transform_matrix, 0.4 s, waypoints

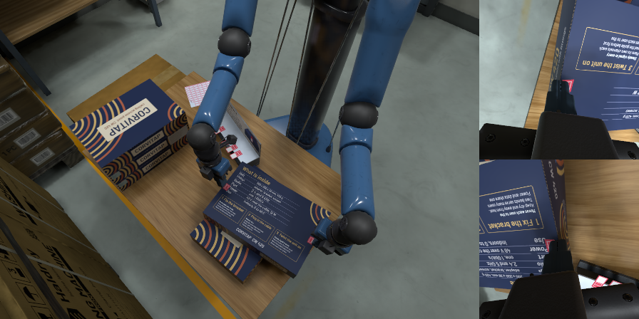R 547 93 805, -4 23 -97, 17 -96 -23, 0. L 485 434 804, 5 -22 -97, 17 -96 22, 0. Base. Camera 807 444 1694, -35 -36 -86, -70 71 -1
right matrix: 0.984 0.174 -0.044 0.547 0.180 -0.957 0.226 0.093 -0.003 -0.230 -0.973 0.805; gripper: 0.000
left matrix: 0.984 0.169 0.048 0.485 0.175 -0.960 -0.218 0.434 0.009 0.223 -0.975 0.804; gripper: 0.000
base: 0.000 0.000 0.000

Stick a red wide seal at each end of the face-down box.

right matrix: 0.983 0.176 -0.047 0.547 0.182 -0.956 0.228 0.093 -0.005 -0.233 -0.972 0.800
left matrix: 0.984 0.171 0.047 0.485 0.177 -0.959 -0.222 0.434 0.008 0.227 -0.974 0.800
